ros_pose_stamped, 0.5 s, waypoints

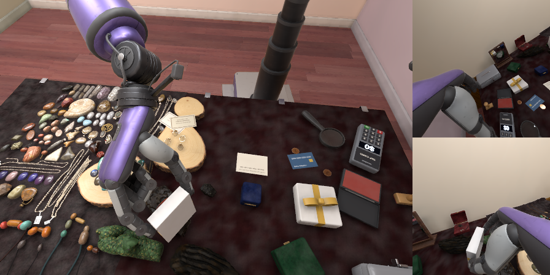R 926 -496 119, 46 51 -73, 75 -66 2, 63, tips 26 21 217, 26 142 219, 11 79 110, -17 75 98, -39 73 89. L 729 109 300, 0 0 -100, -100 0 0, 168, tips 26 19 216, 37 -182 218, 7 -183 219, -22 -184 213, -49 -181 180. Camera 1070 -405 618, -57 0 -82, -1 100 0
right_pose: {position: {x: 0.9260, y: -0.4964, z: 0.1189}, orientation: {x: -0.845, y: -0.388, z: -0.337, w: 0.145}}
right_gripper: {position: 0.0632}
right_thumb: {thumb_x: 0.0261, thumb_y: 0.0209, thumb_z: 0.2173}
right_index: {index_x: 0.0265, index_y: 0.1420, index_z: 0.2193}
right_middle: {middle_x: 0.0108, middle_y: 0.0786, middle_z: 0.1097}
right_ring: {ring_x: -0.0172, ring_y: 0.0745, ring_z: 0.0981}
right_little: {little_x: -0.0385, little_y: 0.0731, little_z: 0.0889}
left_pose: {position: {x: 0.7288, y: 0.1090, z: 0.3002}, orientation: {x: 0.707, y: -0.707, z: 0.000, w: 0.000}}
left_gripper: {position: 0.1680}
left_thumb: {thumb_x: 0.0263, thumb_y: 0.0185, thumb_z: 0.2162}
left_index: {index_x: 0.0368, index_y: -0.1825, index_z: 0.2183}
left_middle: {middle_x: 0.0070, middle_y: -0.1830, middle_z: 0.2192}
left_ring: {ring_x: -0.0219, ring_y: -0.1839, ring_z: 0.2128}
left_little: {little_x: -0.0491, little_y: -0.1808, little_z: 0.1800}

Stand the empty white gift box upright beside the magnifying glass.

right_pose: {position: {x: 0.9010, y: -0.4227, z: 0.1753}, orientation: {x: -0.844, y: -0.472, z: -0.246, w: 0.065}}
right_gripper: {position: 0.0482}
right_thumb: {thumb_x: 0.0268, thumb_y: 0.0331, thumb_z: 0.2165}
right_index: {index_x: 0.0273, index_y: 0.1306, index_z: 0.2186}
right_middle: {middle_x: 0.0117, middle_y: 0.0780, middle_z: 0.1098}
right_ring: {ring_x: -0.0174, ring_y: 0.0750, ring_z: 0.0976}
right_little: {little_x: -0.0375, little_y: 0.0723, little_z: 0.0895}
left_pose: {position: {x: 0.7284, y: 0.1097, z: 0.3003}, orientation: {x: 0.707, y: -0.707, z: 0.000, w: 0.000}}
left_thumb: {thumb_x: 0.0262, thumb_y: 0.0185, thumb_z: 0.2162}
left_index: {index_x: 0.0369, index_y: -0.1823, index_z: 0.2183}
left_middle: {middle_x: 0.0070, middle_y: -0.1829, middle_z: 0.2193}
